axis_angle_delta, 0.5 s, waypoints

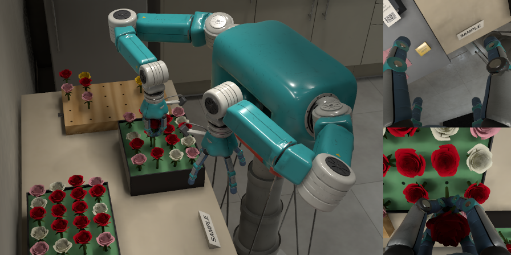R 322 -180 134, 0 0 -100, 88 47 0, 1, tips 0 -6 123, 8 0 123, 0 9 123, -7 0 123. L 349 227 305, 0 0 -100, 0 -100 0, 126, tips 0 73 123, 73 0 123, 0 -73 123, -73 0 123. Base. Camera 951 1118 1259, -40 -68 -61, -87 49 3

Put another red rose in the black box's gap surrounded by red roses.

right position: 0.1 -0.1 -2.3; rotation: 0.75 -0.62 0.23 0.1; gripper: 0.0; thumb: 0.0 0.7 -0.4; index: -1.4 0.0 -0.8; middle: -0.1 -1.5 -0.9; ring: 1.4 0.0 -0.9
left position: 0.0 0.0 0.0
base: 0.0 0.0 0.0
